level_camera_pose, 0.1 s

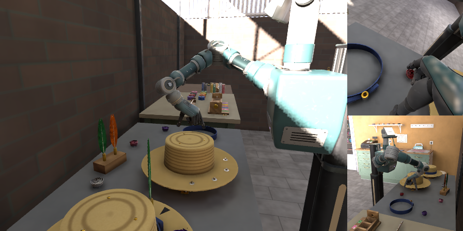R 79 323 944, 5 97 23, 97 1 -23, 72, tips 15 -12 123, 15 106 124, 6 44 75, -10 40 66, -22 39 60. Base. Camera 433, 0 28 96, 100 0 0
R520581486505597523597501477072t500500500i500500500m500500500r500500500l500500500 B500500500

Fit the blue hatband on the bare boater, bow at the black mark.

R519582493510596526592501461072
